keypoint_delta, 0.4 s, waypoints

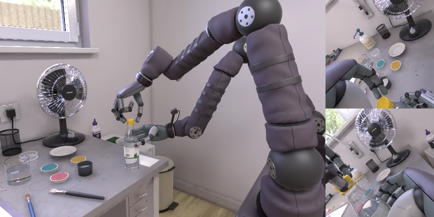R -117 336 856, -72 26 -65, -67 0 74, 49, tips 16 10 140, 21 73 141, 4 74 140, -12 72 136, -27 72 121. L -122 244 854, 0 100 0, 100 0 -2, 34, tips 15 -17 140, 24 -65 141, 7 -66 141, -9 -32 70, -22 -31 62. Camera 452, 0 23 97, 100 -1 0

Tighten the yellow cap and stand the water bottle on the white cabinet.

R500500500490500511510500489t499515498i500491499m500495499r500497499l500500500 L500500500476500500524500500t499492500i500510500m500508500r500500500l500500500
